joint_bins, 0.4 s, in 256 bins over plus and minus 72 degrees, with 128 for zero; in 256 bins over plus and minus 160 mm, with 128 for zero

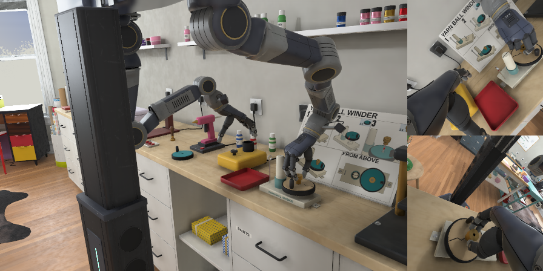R joints 12 70 -124 30 -47 86 33, 474 -160 90, 0 0 -100, -92 39 0, 22, tips 15 29 124, 25 64 125, 6 67 125, -10 43 56, -22 42 51. L joints -15 2 -3 109 2 -74 -3, 435 76 186, 0 0 -100, -94 35 0, 96, tips 15 26 115, 21 -120 115, 4 -121 116, -13 -121 113, -28 -116 93. Torso joints 806. Base. Camera -427 -718 522, 64 73 -26, 74 -67 -6

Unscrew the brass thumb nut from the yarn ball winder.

160 131 130 164 136 86 184 90 128 123 128 128 134 128 128 130 128 128 127 132 128 128 130 128 128 128 128 128 128 128 255 128 128 128 128 128 128 128 128 128 128 128 128 128 128 128 128 128 128 128
